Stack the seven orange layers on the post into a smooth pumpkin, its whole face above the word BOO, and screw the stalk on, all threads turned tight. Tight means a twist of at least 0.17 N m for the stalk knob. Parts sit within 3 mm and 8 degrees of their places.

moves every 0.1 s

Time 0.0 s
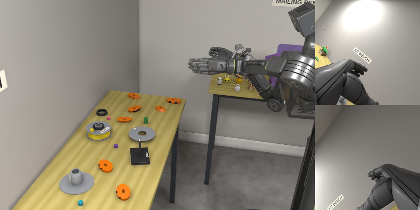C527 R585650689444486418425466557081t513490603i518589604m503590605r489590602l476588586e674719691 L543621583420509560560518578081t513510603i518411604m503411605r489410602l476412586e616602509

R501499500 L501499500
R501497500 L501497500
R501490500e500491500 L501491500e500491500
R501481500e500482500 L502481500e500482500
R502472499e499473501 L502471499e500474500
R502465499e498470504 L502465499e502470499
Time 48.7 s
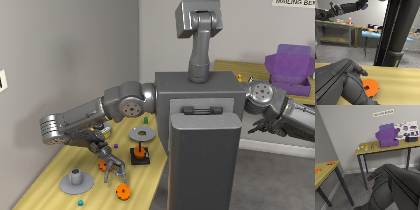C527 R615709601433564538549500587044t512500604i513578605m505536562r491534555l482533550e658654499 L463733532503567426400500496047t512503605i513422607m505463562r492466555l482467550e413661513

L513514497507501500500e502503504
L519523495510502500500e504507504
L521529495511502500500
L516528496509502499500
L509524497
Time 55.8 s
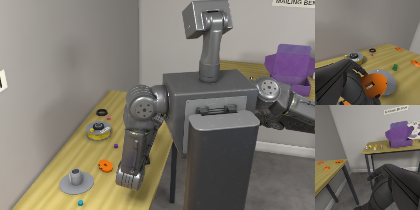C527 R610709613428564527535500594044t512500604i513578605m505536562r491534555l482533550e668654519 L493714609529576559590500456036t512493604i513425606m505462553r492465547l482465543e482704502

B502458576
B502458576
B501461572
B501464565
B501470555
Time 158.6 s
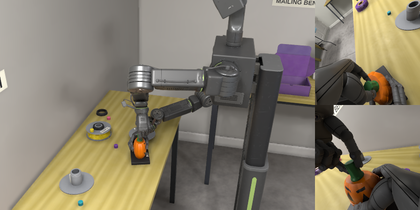C527 R484735595510547413401500488052t513506605i518571605m504570605r490569602l477566592e569701667 L484719594494595530480469593009t512476604i514446605m505462553r491464547l481465543e489626545

hold
Lt500490498i501511497l501500500
Lt500495499i500507499
Lt500497499i500503499
Lt500500499i501500500l499500500
Lt500501500i501499500
Lt500501500i501499500
Lt500502500i500498500
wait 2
Li500499500m500501502r500500501l501500501
L501500500500495500500i499499500m500500505r500502503l502502503
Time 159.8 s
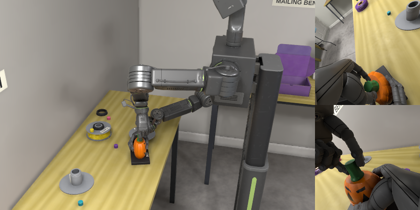C527 R484735595510547413401500488052t513506605i518571605m504571605r489568602l477566592e569701667 L484719594494595530480469593015t513480604i514442606m505463554r491464547l481465543e489626545

L501500500500488500500t500501501i499498500m500500505r500502506l502503504
L502500500500476500500m500500505r500501503l501501503e500503500
L503499501500464500500m500500505r500502503l500500502
L503499502500451500500m500501504r500501503l500500501
L503499502500438500500l500500501e500508492
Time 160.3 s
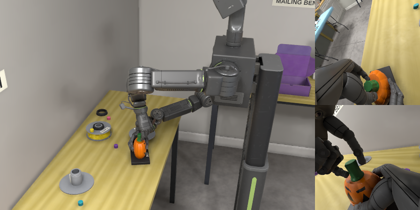C527 R484735595510547413401500488052t513506605i518571605m504571605r489568602l477566592e569701667 L484719594482595526445469578016t512481605i513440606m505463561r491467553l482467547e489627544

L503500502500430500500l500500501
L503500503500425500500m500500501r500500501l500500501e501506484
L502500503500423500500r500500501l500500501
L502499503500422499500l501500501e501502482
L501499503500422499500l501500501
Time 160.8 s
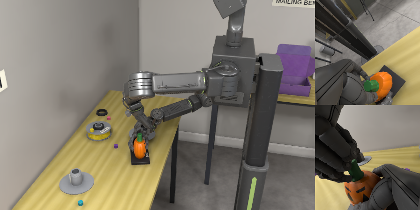C527 R484735595510547412401500488052t513506605i518571605m504571605r489568602l477566592e569701667 L484719595468595498405468495016t513481605i513440606m505464562r491467555l482467549e490629539

L500499503500422499500
L499499503500423499500l500500501
L498499503500423499500e503497478
Re499499499 L498499503501422500500e505500477
Rt498534492r501495500 L499499502501422500500e506506476
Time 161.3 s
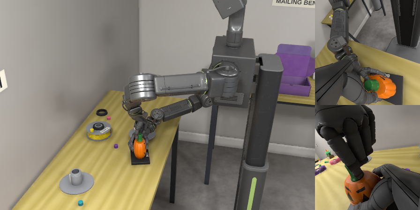C527 R484735595510547413401500488052t513506605i518571605m504571605r489568602l477566592e569701667 L484719595485595472456468416016t513481605i513440606m505464562r491467555l482467550e491628530

L499499501502422500500
L498499501502422499500
L498499500505422500500
L499499500507422502500
L499499498508422505500
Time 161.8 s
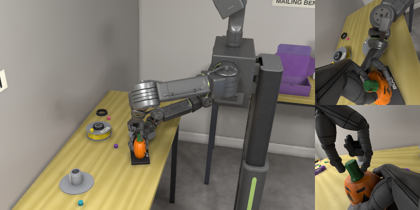C527 R484735595510547412401500488052t513506605i518571605m504571605r489569602l477566592e569701667 L484719595515596475550471418016t513481605i513440606m505464562r491467555l482467550e494631522

L499498498508421508500
L499498498506421510500e503531504
L500499499505421511500e494515525
L500499500503427511500e488500541
L501499500501435510500e483478556
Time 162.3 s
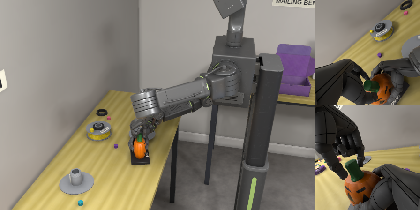C527 R484735594510547413401500488052t513506604i518571605m504571605r489569602l477566592e569701667 L484719595516599500599484500016t513481605i513440606m505464562r491467555l482467550e494640524

L501499500499448508500e485469561
L501499499498461506500e489467556
L501499499498474504500e494475541
L500499498
hold
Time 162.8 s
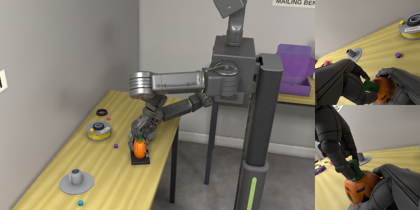C527 R484735595510547412401500488052t513506604i518571605m504571605r489569602l477566592e569701667 L484719595508600505590491543016t513481605i513440606m505464562r491467555l482467550e489631542

L500499499
hold
L501499500499500500500
hold
hold
Lt500498500i500502500
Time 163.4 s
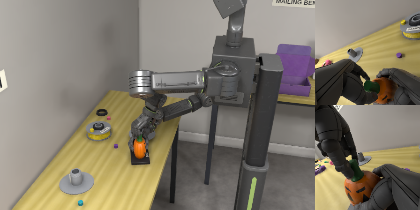C527 R484735595510547412401500488052t513506604i518571605m504571605r489569602l477566592e569701667 L484719595508600504590491544016t513481605i513440606m505464562r491467555l482467550e489630543

Lt500494500i500507500
Lt500494500i500511500
Lt500494500i500506500
Lt500496499i500504499
Lt502479493i503519492m500500498r500499499l501500499
Lt505465483i507533482m500500497r500500497l500500498
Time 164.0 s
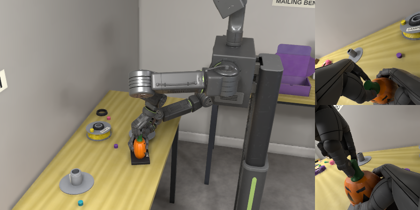C527 R484735595510547412401500488052t513506604i518571605m504571605r489569602l477566592e569701667 L484719595508600504590491544008t512476605i513447606m505463562r491466555l482467550e489630543

Lt506459476i509538475l501500498
Lm500500497l501500498
L501500500500504500500t506460476i509538475m500500497r500500498l501500498e500495503
L501500500500511500500r500500498e499491501
L500500500500522500500m500500497r500500498l500500498
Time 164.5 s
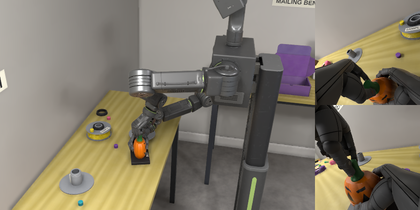C527 R484735595510547413401500488052t513506604i518571605m504571605r489569602l477566592e569701667 L484719595508600503591492540006t512474604i513447605m506463558r492467551l483467546e489629544

L500500500500534500500e501486490
L500500500500548500500i509539474m500500497r500500498l500500498e502488475
L501500500501560499500e505499454
L501500501501568499500e510511438
L501500500501572500500m500499498r500499499l500499499e515518433
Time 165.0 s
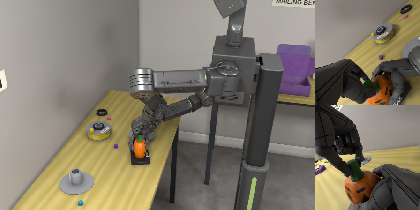C527 R484735595510547413401500488052t513506604i517571605m504571605r489569602l477566592e568700667 L484719595510600498598490480006t513473604i513447605m506463554r492467549l482467544e491626533

L501500500501574501500e517517441
L501500500501575501500e514509458
L501500501501565501500e508499477
L500499501502551501500t504463478r500499499l500499499e503490494
L501499501502538500500e498485506
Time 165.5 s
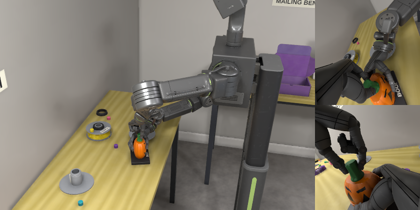C527 R484735595510547413401500488052t513506604i517571605m504571605r489569602l477566592e569701667 L484719594504599491544490411006t514472604i513446605m506462553r492466548l482465543e495629517

L501500502502531500500e494477518
L502500501501529499500e491467533
L501500501500527500500r499499499e491465538
L500500501500526501500e494483525
L500500502500524501500
